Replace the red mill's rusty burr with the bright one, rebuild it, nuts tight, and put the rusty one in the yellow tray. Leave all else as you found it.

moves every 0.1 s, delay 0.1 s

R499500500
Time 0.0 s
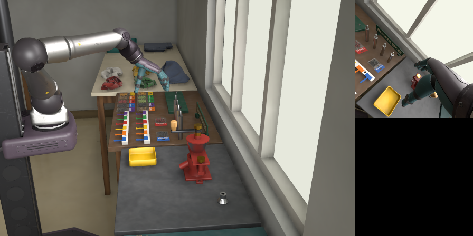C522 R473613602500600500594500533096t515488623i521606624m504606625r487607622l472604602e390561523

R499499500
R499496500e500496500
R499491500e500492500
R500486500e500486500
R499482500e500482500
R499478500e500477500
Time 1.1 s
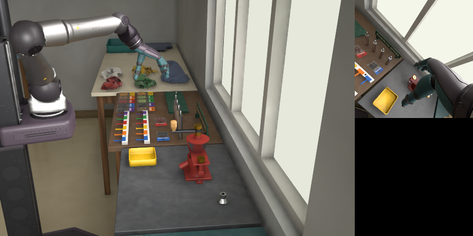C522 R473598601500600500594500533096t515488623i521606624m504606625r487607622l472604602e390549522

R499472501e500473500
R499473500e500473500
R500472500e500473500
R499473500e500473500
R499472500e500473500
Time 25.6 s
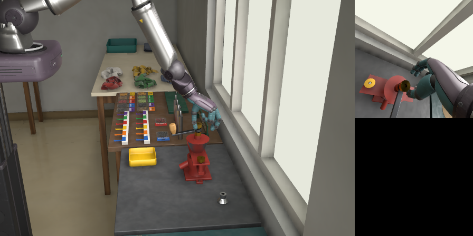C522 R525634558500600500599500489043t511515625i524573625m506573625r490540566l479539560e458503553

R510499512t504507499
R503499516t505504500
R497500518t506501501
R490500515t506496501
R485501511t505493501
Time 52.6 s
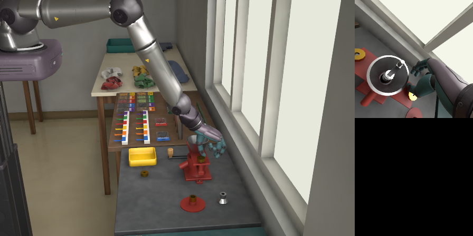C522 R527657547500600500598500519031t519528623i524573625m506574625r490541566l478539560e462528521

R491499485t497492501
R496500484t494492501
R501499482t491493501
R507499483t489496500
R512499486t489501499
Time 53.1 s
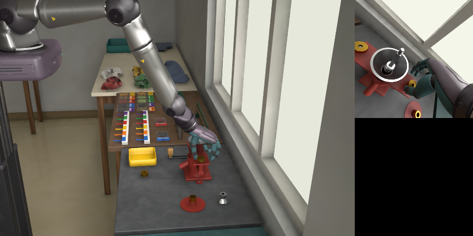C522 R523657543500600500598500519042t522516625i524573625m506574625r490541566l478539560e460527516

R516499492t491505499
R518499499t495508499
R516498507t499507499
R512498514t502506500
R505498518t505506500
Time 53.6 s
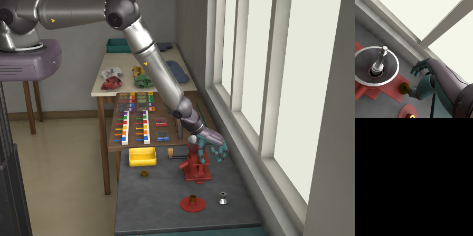C522 R530657540500600500598500519041t508517624i524573625m506574625r490541566l478539560e460530515

R496499520t506504500
R488500518t508502501
R482500513t509498501
R479501504t508494502
R480501496t506491502
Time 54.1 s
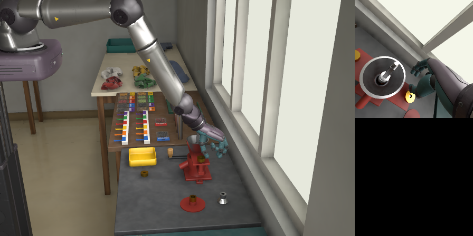C522 R529656546500600500598500519029t513529623i524573625m506574625r490541566l478539560e462528521

R480501489t502489502
R479500483t498489501e492499476
R482500483t496491500
R488499488t495495500
Rt497501500
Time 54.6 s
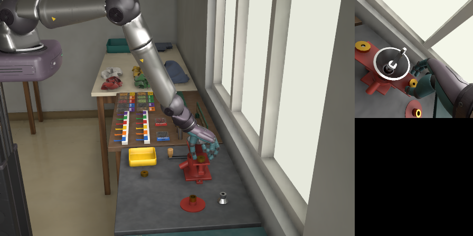C522 R521657543500600500598500519041t519518625i524573625m506574625r490541566l478539560e460527515

Rt498504500
hold
hold
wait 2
R508500497
R516500494
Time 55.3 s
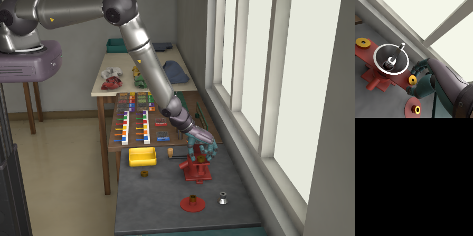C522 R520657541500600500598500519039t516520625i524573625m506574625r490541566l478539560e459526513

R520500493
R519499494
R518498498t499506499
R517498504t500510499
R513498511t502513499
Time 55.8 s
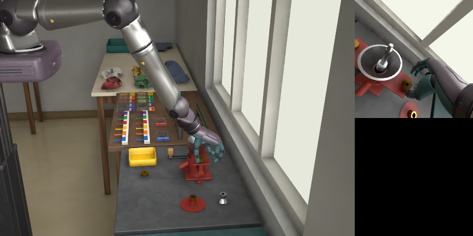C522 R527657539500600500598500519047t513511625i524573625m506574625r490541566l478539560e460529514

R508498516t505513499
R500498519t508512499
R494499518t510508499
R487499516t513504500
R483500510t510497501
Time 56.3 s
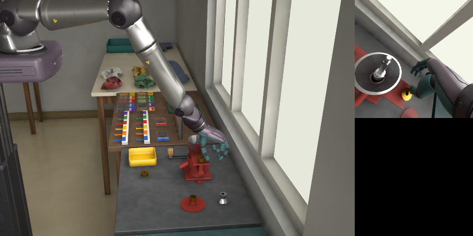C522 R530657543500600500598500520029t510529622i524573625m506574625r490541566l478539560e461529519

R481500502t507493502
R483500495t502491502
R488499489t499490502
R493500486t496491502
R498500484t494491501
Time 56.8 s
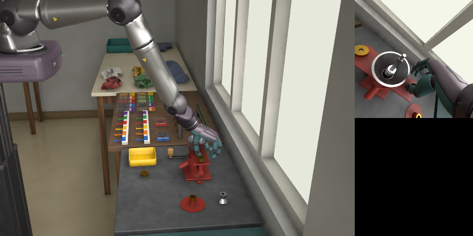C522 R524657545500600500598500519033t523526624i524573625m506574625r490541566l478539560e461527518

R503500483t492493501
R509499486t490497500
R514498490t489502500
R516498496t490506499
R516498503t494510499
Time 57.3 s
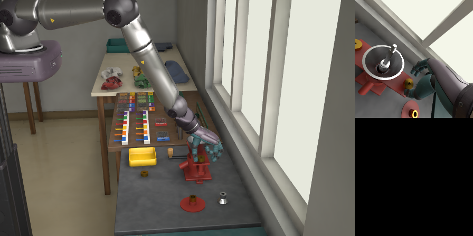C522 R525657540500600500598500519048t516510625i524573625m506574625r490541566l478539560e460528514

R513498510t498512499
R508498515t502512499
R501498518t506511499
R494499518t510509500
R487500515t512504500
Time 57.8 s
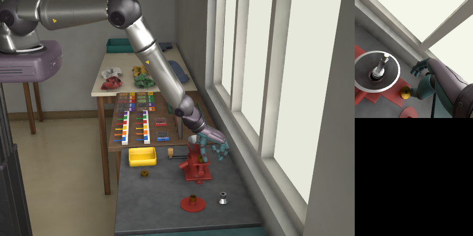C522 R530657542500600500598500519036t504522623i524573625m506574625r490541566l478539560e461529518

R483501510t513498501
R481501503t511492502
R482501496t507487503
R486501489t502485503
R491501485t498485503
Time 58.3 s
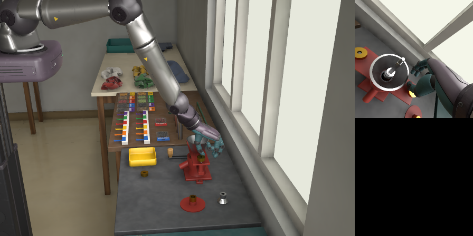C522 R525656546500600500598500519028t522531622i524573625m506574625r490541566l478539560e461527520

R498500484t494488502
R503500484t493492501
R509499487t491497500
R513499491t492502499
R515498498t493505499
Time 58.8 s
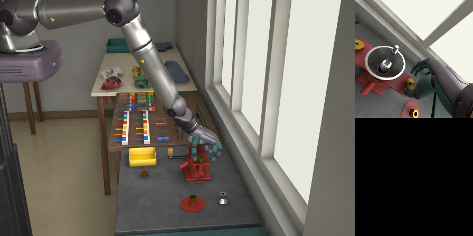C522 R524657540500600500598500519047t519511625i524573625m506574625r490541566l478539560e460527514

R515498504t495509499
R512498510t498512499
R508499515t502513499
R502498518t507514499
R494499519t510511500
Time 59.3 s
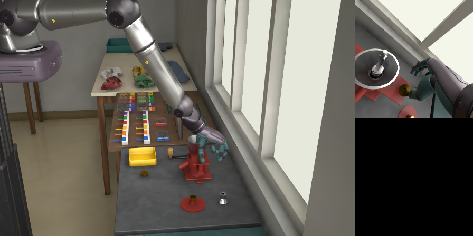C522 R530657541500600500598500519043t505515623i524573625m506574625r490541566l478539560e461529517

R487500516t513507501
R482501512t513500501
R480501503t511494502
R482501496t507489503
R486501489t502487503
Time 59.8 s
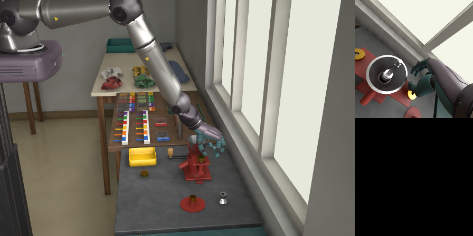C522 R527656546500600500598500520026t519533622i524573625m506574625r490541566l478539560e462527520

R491501485t498486502
R497501484t494487501
R503501484t493490501
R509500486t491495500
R513499491t490501500
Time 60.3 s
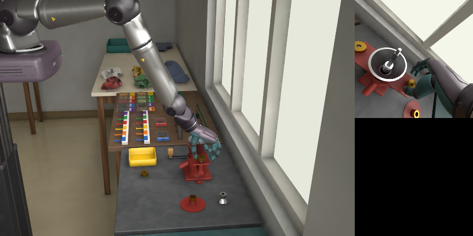C522 R524656542500600500598500519044t524514625i524573625m506574625r490541566l478539560e460527516

R515498497t490505499
R515498503t492510499
R513498510t496513499
R508499515t500514499
R501499518t505513500
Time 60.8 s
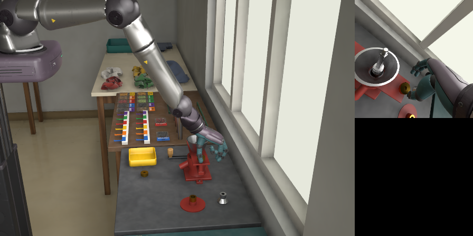C522 R529656540500600500598500519046t508513624i524573625m506574625r490541566l478539560e460529516

R493500518t508507500
R486500514t508501501
R482500508t507496501
R481500500t505491502
R482501494t502489502
